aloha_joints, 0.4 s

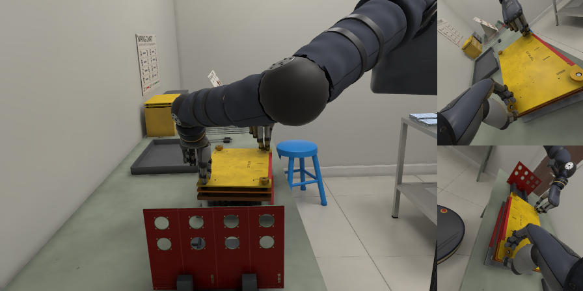R joints 63 35 -86 98 90 -52 -43, 440 -29 109, 0 -1 -100, -13 99 -1, 17, tips 14 31 124, 24 62 125, 6 63 125, -10 43 56, -22 41 51. L joints 38 65 -56 98 93 -50 -44, 482 287 110, 0 0 -100, -47 88 1, 16, tips 17 -31 124, 24 -61 125, 6 -63 125, -10 -43 56, -22 -41 51. Torso joints 766. Base. Camera 17 994 448, 49 -82 -29, -87 -49 -5
[0.665, 1.134, -0.974, 1.717, 1.630, -0.868, -0.769, 0.17, 0.017, -0.031, 0.124, 0.024, -0.061, 0.125, 0.006, -0.063, 0.125, -0.010, -0.043, 0.056, -0.022, -0.041, 0.051, 1.094, 0.605, -1.503, 1.713, 1.578, -0.914, -0.753, 0.18, 0.014, 0.031, 0.124, 0.024, 0.062, 0.125, 0.006, 0.063, 0.125, -0.010, 0.043, 0.056, -0.022, 0.041, 0.051, 0.766, 0.000, 0.000, 0.000]

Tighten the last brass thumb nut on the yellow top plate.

[0.826, 0.929, -1.000, 1.401, 1.819, -1.393, -1.541, 0.00, 0.015, -0.048, 0.118, 0.023, -0.054, 0.122, 0.005, -0.055, 0.121, -0.010, -0.043, 0.056, -0.021, -0.041, 0.051, 0.739, 0.618, -1.183, 1.967, 0.778, -1.041, 0.222, 0.03, 0.017, 0.049, 0.118, 0.023, 0.056, 0.123, 0.006, 0.056, 0.122, -0.010, 0.043, 0.056, -0.021, 0.041, 0.051, 0.766, 0.000, 0.000, 0.000]
